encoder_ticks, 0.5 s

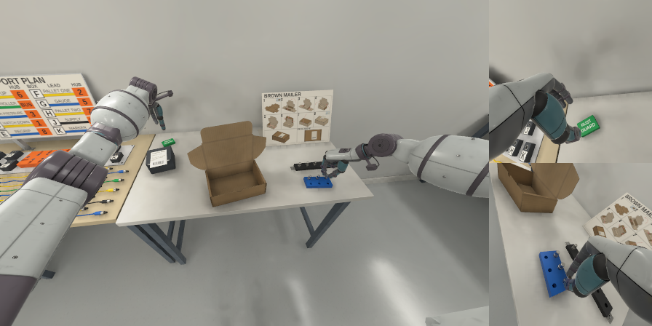R joints 74 79 -74 101 97 -39 -28, 633 -461 904, 0 0 -100, 77 64 0, 0, tips 21 43 153, 24 70 155, 8 56 78. L joints 87 23 -46 46 27 -70 42, 1023 356 997, 0 -1 -100, -88 -48 0, 61, tips 21 -17 153, 30 -99 154, 6 -99 154. Torso joints 510. Base. Head -7 45. Camera 176 -10 1483, 70 -9 -71, -12 -99 0
2895,2952,1203,3195,3156,1604,1730,0,21,43,153,24,70,155,8,56,78,3037,2315,1529,2569,2355,1250,2531,61,21,-17,153,30,-99,154,6,-99,154,510,0,0,2048,1969,2560

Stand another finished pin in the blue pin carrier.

2916,2950,1169,3191,3161,1618,1725,0,25,56,149,26,56,150,8,55,78,3038,2315,1529,2569,2355,1250,2531,61,21,-17,153,30,-99,154,6,-99,154,509,0,0,2048,1970,2560
